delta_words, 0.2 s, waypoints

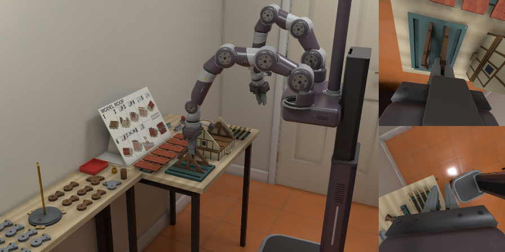R 397 759 2240, 25 94 21, 77 -7 -63, 18. L 17 857 1825, 0 100 1, 45 -1 89, 11. Base. Camera 948, 0 37 93, 100 0 0

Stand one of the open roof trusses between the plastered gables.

R right 0 tipaway 0 L right 10 up 46 away 20 tipaway 0 close 11 B500500500
